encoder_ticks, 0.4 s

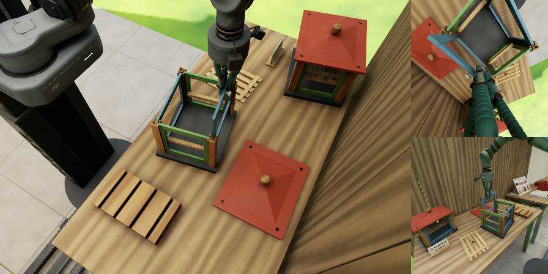R joints -71 60 43 76 -20 72 69, 542 235 1021, 0 0 -100, -98 -21 0, 13. Torso joints 832. Base. Camera 784 -265 1680, -27 43 -86, 86 51 -1
1237,2730,2532,2915,1819,2869,2835,13,832,0,0,2048

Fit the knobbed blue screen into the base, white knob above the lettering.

1202,2771,2629,2947,1870,2710,2880,0,832,0,0,2048
